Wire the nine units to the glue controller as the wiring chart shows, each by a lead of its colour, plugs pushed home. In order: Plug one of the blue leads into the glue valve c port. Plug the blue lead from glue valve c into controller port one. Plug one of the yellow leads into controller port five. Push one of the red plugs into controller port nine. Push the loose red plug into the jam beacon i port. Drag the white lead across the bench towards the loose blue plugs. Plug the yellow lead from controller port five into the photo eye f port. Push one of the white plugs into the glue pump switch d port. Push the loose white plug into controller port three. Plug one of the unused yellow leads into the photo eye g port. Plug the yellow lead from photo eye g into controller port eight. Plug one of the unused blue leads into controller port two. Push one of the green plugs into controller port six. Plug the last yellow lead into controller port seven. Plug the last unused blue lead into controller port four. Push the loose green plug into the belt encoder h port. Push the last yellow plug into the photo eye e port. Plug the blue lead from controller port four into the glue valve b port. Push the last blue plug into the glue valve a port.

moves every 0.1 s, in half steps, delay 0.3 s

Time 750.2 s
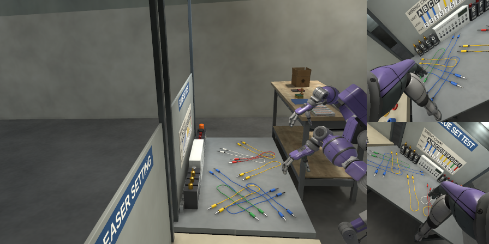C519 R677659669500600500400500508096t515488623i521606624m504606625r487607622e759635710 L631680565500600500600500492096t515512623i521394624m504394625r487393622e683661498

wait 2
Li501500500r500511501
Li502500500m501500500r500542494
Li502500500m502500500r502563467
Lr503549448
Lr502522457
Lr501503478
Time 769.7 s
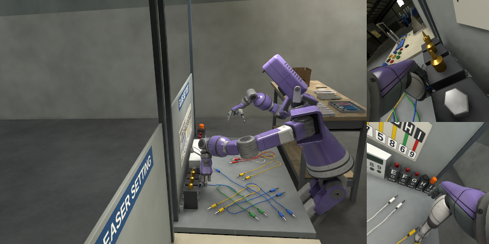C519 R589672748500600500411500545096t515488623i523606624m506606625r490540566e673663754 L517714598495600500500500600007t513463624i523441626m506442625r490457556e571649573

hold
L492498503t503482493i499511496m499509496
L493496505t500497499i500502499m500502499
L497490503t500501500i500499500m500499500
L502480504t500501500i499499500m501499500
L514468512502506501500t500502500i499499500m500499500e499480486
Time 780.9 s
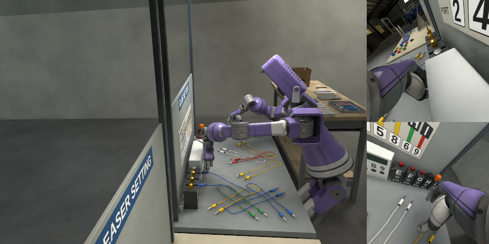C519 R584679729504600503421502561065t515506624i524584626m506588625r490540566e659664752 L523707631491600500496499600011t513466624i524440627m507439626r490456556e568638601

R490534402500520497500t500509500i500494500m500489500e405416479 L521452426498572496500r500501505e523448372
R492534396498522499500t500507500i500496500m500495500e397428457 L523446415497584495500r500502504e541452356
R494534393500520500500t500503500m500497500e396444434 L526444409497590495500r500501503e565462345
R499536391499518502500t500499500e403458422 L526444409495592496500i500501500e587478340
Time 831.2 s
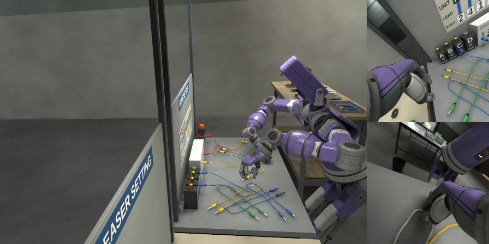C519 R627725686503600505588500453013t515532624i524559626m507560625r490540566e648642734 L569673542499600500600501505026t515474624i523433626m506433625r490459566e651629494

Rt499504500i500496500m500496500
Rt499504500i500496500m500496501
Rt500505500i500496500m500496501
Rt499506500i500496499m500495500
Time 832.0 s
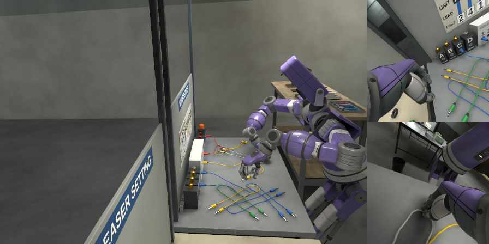C519 R627725685502600505588500453000t515538625i524548625m507550625r490540566e648642734 L569673542499600500600501505026t515474624i523433626m506433625r490459566e651629494

Rt501514495i498495498m499493497r500500497
R500506494t501519492i497493497m498491495
R500506484500504500500r500500497
R502504467500508500500r500500497
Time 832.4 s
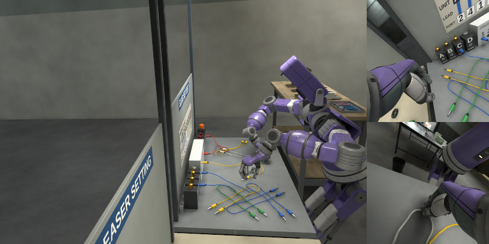C519 R627725686502600504588500453000t515540626i524547625m507549626r490540566e648642734 L569673542499600500600501505026t515474624i523433626m506433625r490459566e651629494

R505502451500510500500t503517494
R505502439500514500500r500501497e476506485
R507502430498516499500r500501497e472502484
R509502428498516499500
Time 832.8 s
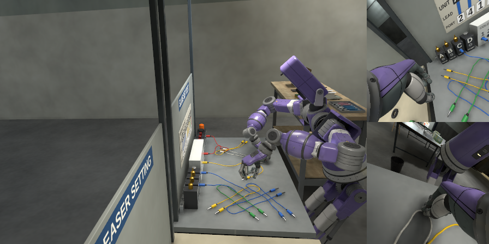C519 R627725683502600505587500451000t514541625i523546624m505548625r490540562e647642733 L569673542499600500600501505026t515474624i523433626m506433625r490459566e651629494

R509502428500516500500r500501497
R507502430499516502500
R506502429497516500500r500501498
R506502429497516500500r500501499
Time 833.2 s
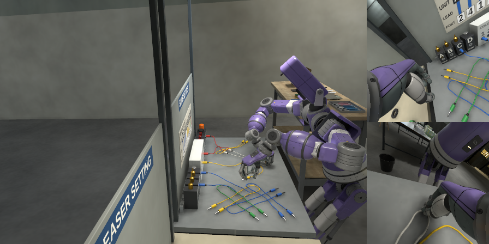C519 R628725669503600505581500442000t514542625i523546624m505547625r490541558e642643730 L568673542499600500600501505026t515474624i523433626m506433625r490459566e651629494

R509502428498516499500e468508473
R507502430498518499500
R506502429499518502500
R506502434499514502500
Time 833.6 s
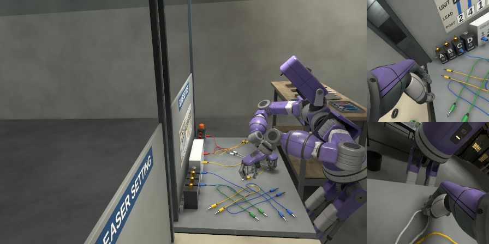C519 R629725654503600504574500432000t514542625i523546624m505547625r490543556e636646725 L568673542499600500600501505026t515474624i523433626m506433625r490459566e651629494

R506502444497512500500
R504502459497510500500
R504504474
R503504487500502500500
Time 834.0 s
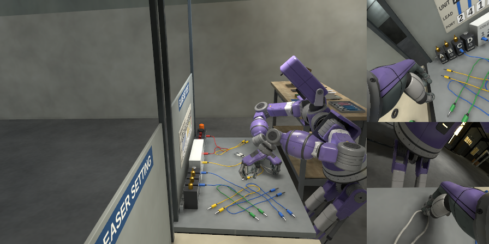C519 R631725640504600504565501424000t514542625i523546624m505547625r490543556e629648719 L568673542499600500600501505026t515474624i523433626m506433625r490459566e651629494

hold
hold
hold
R500502497t503516494
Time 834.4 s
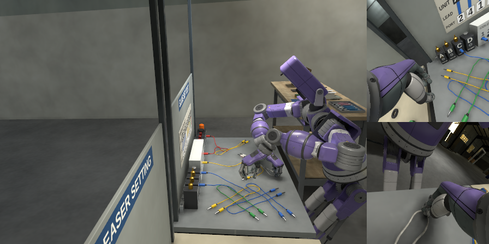C519 R632725634504600504562500421000t514542625i523546624m505547625r490543556e627649716 L568673542499600500600501505026t515474624i523433626m506433625r490459566e651629494

Rt502509496i500501500m501500498r500499502
R501500498t502495499i502513502m501512501r501497506
R500498500t501485500i501518502m501518501r500499507
R500486500t501483501i500519501m500514501r500500507e499486502
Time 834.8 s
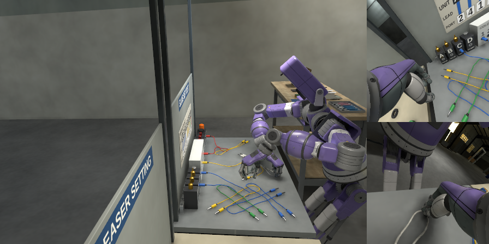C519 R632725634504600504562500421000t514542625i523546624m505547625r490543556e627649716 L568673542499600500600501505026t515474624i523433626m506433625r490459566e651629494

R498472499i499512500m500510500r500499505e497480503
R494464495t500496500r500499503e496480502
R488464492i500501500e493480499
R485472490
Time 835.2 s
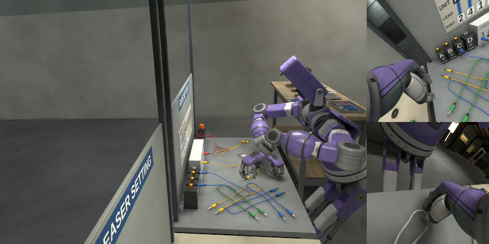C519 R632724634504600503562500421017t515530625i524562626m506563626r490541563e627648716 L568673542499600500600501505026t515474624i523433626m506433625r490459566e651628494

R486482488
R492492493
R497496497
hold
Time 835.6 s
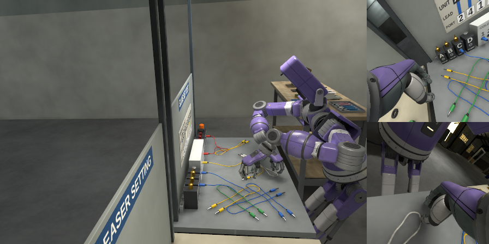C519 R629716632504600503562500421026t515526625i524567626m506567625r490540566e625644715 L568673542499600500600501505026t515474624i523433626m506433625r490459566e651629494

hold
R500492500
R499482502500502500500
R494470500500510500500
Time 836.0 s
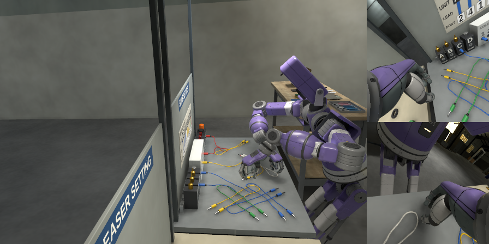C519 R628715631504600503562500421026t515526625i524567626m506567625r490540566e624644714 L568673542499600500600501505026t515474624i523433626m506433625r490459566e651629494

R489462501500520500500
R478468505502538501500
R466482505503556500500e523474528
R459492505503572500500
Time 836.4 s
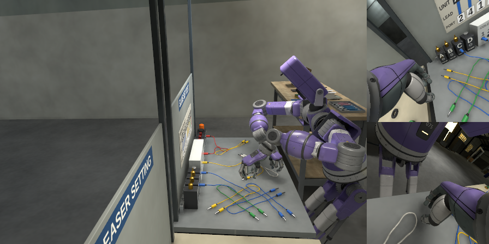C519 R628711631504600503559500419026t515526625i524567626m506567625r490540566e625642716 L568673542499600500600501505026t515474624i523433626m506433625r490459566e651629494

R455498506504580501500
R458500506503584500500
R458500506501586498500
R459500505501588498500
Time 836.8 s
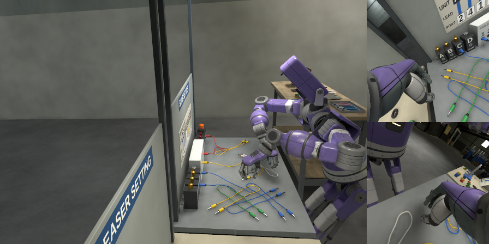C519 R621707632505600504523502403026t515526625i524567626m506567625r490540566e630637721 L568673542499600500600501505026t515474624i523433626m506433625r490459566e651628494

R462500504503588500500
R462500504503588500500
R463500503500588500500e489540482
R466500503500588500500e477538472
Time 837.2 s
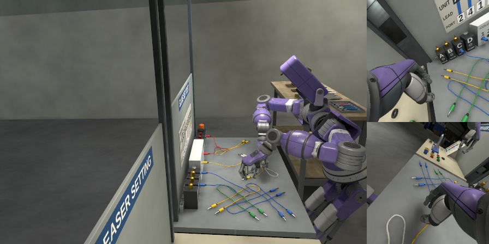C519 R612707634508600502460505408026t515526625i524567626m506567625r490540566e634637725 L568673542499600500600501505026t515474624i523433626m506433625r490459566e651628494

R467500501502588501500e466538460
R470500501503590503500e457538445
R473500501503590503500e454538434
R476502500502588501500e455538427
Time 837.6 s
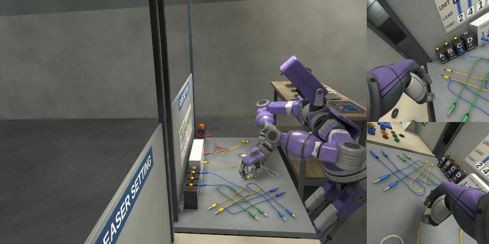C519 R604706634509600496413506452026t515526625i524567626m506567625r490540566e632645722 L568673542499600500600501505026t515474624i523433626m506433625r490459566e651629494

R479504497503590503500e454536421
R480502496503590503500e449508412
R483502496504590501500e446478412
R484502497507588501500e452464414
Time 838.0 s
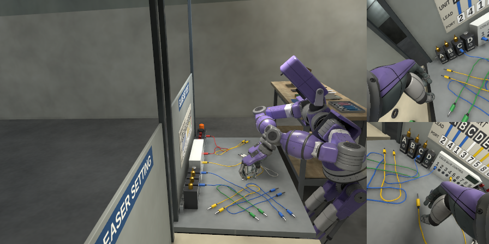C519 R598706634504600492401505516026t515526625i524567626m506567625r490540566e623653710 L568673542499600500600501505026t515474624i523433626m506433625r490459566e651629494

R487504497507582501500e463464421
R490514497504566501500e475476437
R493524496504550501500e485492456
R496530499503530500500e490496468
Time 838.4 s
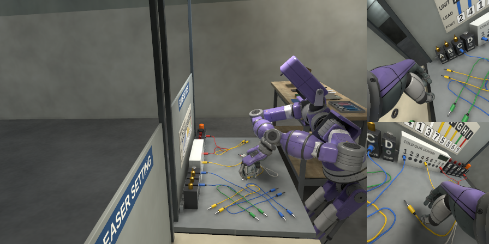C519 R593707634497600493433503574026t515526625i524567626m506567625r490540566e613651692 L568673542499600500600501505026t515474624i523433626m506433625r490459566e651629494

R498532499501512498500e494494482
R500526500e498498490
R500516500
hold
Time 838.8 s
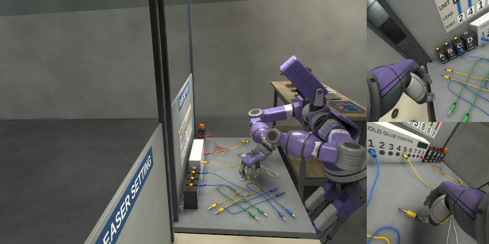C519 R591711633495600498466500594026t515526625i524567626m506567625r490540566e609648682 L568673542499600500600501505026t515474624i523433626m506433625r490459566e651629494

hold
hold
R490516494502502501500
R481532489
